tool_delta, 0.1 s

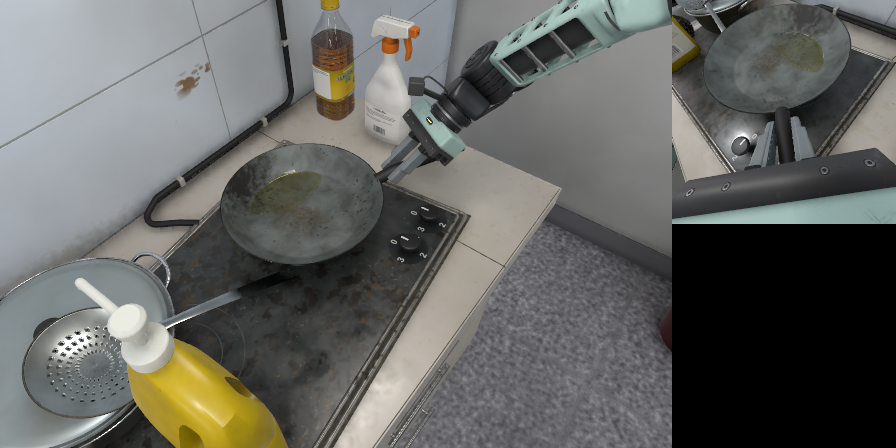R 73 589 606, -69 69 -24, -32 1 95, 21. Camera 686, -4 77 64, 100 5 0

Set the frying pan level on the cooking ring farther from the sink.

R487528510499503500479
